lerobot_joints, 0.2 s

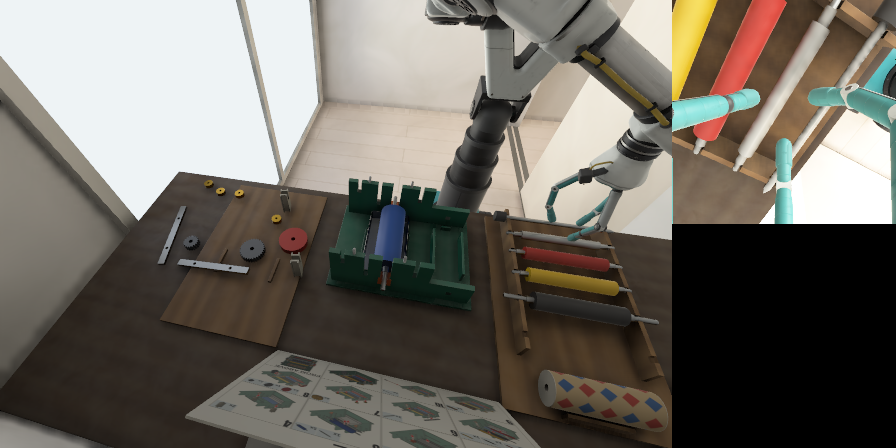R joints 116 2 -120 96 -68 62 82, 420 125 94, 0 -1 -100, -100 0 0, 50, tips 0 -31 200, 27 15 200, -27 15 199. Torso joints 310. Base. Camera 947 -266 644, -61 -17 -77, -22 97 -4
{"j1.pos": 115.9, "j2.pos": 2.5, "j3.pos": -119.9, "j4.pos": 95.6, "j5.pos": -68.4, "j6.pos": 61.6, "j7.pos": 81.8, "grip.pos": 28, "thumb_x.pos": 0.0, "thumb_y.pos": -31.1, "thumb_z.pos": 199.8, "index_x.pos": 27.4, "index_y.pos": 15.2, "index_z.pos": 199.6, "middle_x.pos": -27.0, "middle_y.pos": 15.4, "middle_z.pos": 199.5, "t1.pos": 309.7, "forward.pos": 0.0, "left.pos": 0.0, "turn_left.pos": 0.0}

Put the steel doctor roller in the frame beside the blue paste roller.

{"j1.pos": 114.6, "j2.pos": 1.8, "j3.pos": -121.2, "j4.pos": 95.4, "j5.pos": -69.7, "j6.pos": 59.6, "j7.pos": 82.6, "grip.pos": 28, "thumb_x.pos": 0.0, "thumb_y.pos": -31.2, "thumb_z.pos": 200.0, "index_x.pos": 26.5, "index_y.pos": 15.0, "index_z.pos": 199.4, "middle_x.pos": -27.0, "middle_y.pos": 16.0, "middle_z.pos": 199.7, "t1.pos": 310.5, "forward.pos": 0.0, "left.pos": -0.1, "turn_left.pos": 0.0}
